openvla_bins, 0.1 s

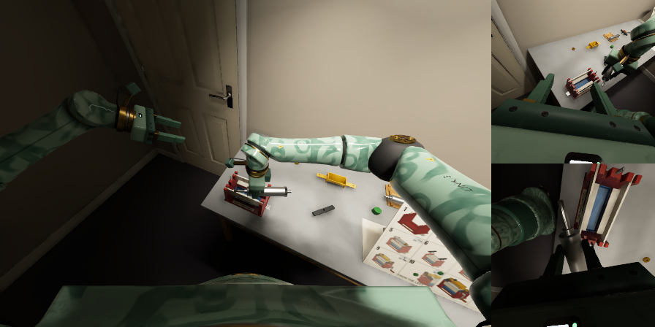R 34 99 595, 0 65 76, 0 -76 65, 34. L -212 -100 517, 76 11 64, 39 71 -59, 70. Base. Head 0 50. Camera 733, 0 -64 -77

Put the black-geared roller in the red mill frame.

128 128 128 128 128 128 55 128 128 128 128 128 128 162 138 149 119 128 128
